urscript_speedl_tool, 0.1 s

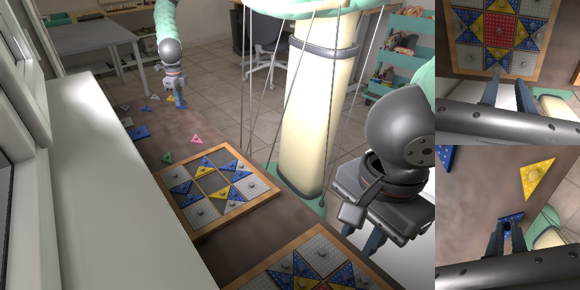R -189 479 934, 0 100 0, 32 0 95, 13. L 197 371 227, 0 100 0, -43 0 91, 28. Base. Camera 502, -4 60 80, 100 7 0

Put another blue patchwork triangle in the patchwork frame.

speedl(in_tool([-0.003, 0.000, -0.029, 0.00, 0.00, 0.00]), a=5) # right
rq_move(254) # right
speedl(in_tool([0.000, 0.000, 0.000, 0.00, 0.00, 0.00]), a=5) # left
rq_move(189) # left
set_base([0.000, 0.000, 0.00])
